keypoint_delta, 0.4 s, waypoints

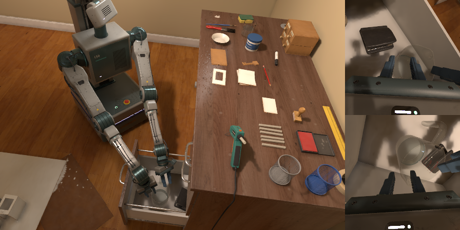R -34 1351 519, 27 96 -11, 88 -20 44, 34. L 60 1352 583, 24 72 -65, -70 -33 -63, 34. Camera 1583, 5 77 63, 100 -7 0

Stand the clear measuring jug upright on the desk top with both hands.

R500532500 L500532500
